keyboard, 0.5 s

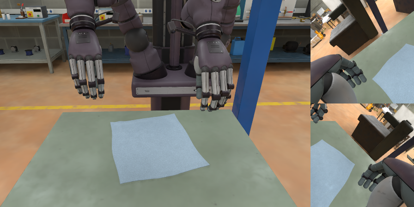R -156 242 546, 0 100 1, 28 1 -96, 50, tips 15 13 140, 21 76 140, 4 79 140, -12 78 136, -27 80 121. L 121 257 508, 0 100 0, -6 0 100, 49, tips 16 -13 139, 21 -76 140, 4 -79 140, -12 -78 136, -28 -80 121. Camera 1290, 0 47 88, 100 0 0

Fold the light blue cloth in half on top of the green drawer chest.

R> d47 f65 s52 q8 x8 thumb 0 14 -1 index 0 -7 -2 middle 0 -3 -1 L> a30 f55 w13 x8 thumb 0 -15 -1 index 0 7 -1 middle 0 3 -1
